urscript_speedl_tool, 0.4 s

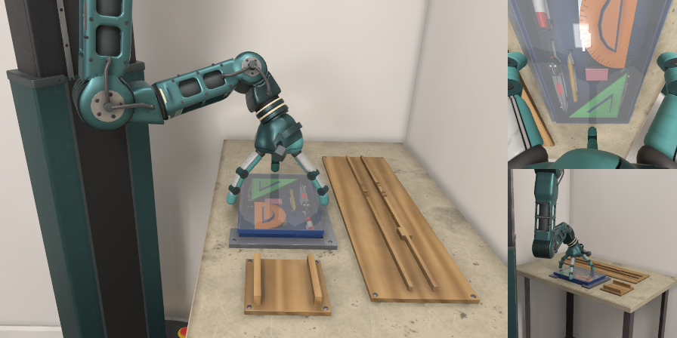R 53 410 803, 1 100 0, -86 1 51, 148, tips 0 -102 141, 88 51 141, -87 50 142. Base. Camera 427, 1 41 91, 100 -2 0

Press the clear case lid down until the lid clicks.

speedl(in_tool([0.000, 0.000, -0.037, 0.00, 0.00, 0.00]), a=5)
rq_move(0)
set_thumb([0.000, 0.000, 0.000])
set_index([0.000, 0.000, 0.000])
set_middle([0.000, 0.000, 0.000])
set_base([0.000, 0.000, 0.000])
